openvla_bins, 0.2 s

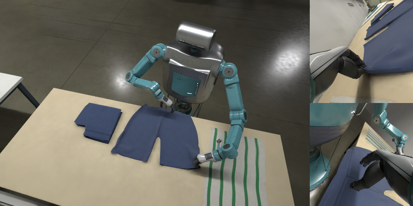R 89 41 1304, 0 60 80, 89 37 -28, 70, tips 15 5 125, 21 89 126, 4 89 125. L 262 371 1084, -25 62 75, 95 2 31, 0, tips 9 -44 122, 21 -51 124, 3 -57 125. Base. Camera 1951, 1 -60 -80

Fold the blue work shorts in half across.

128 128 128 128 128 128 186 128 128 128 128 128 128 128 128 128 128 126 129 128 126 125 0 128 128 128 128 128 128 128 128 128 127 138 124
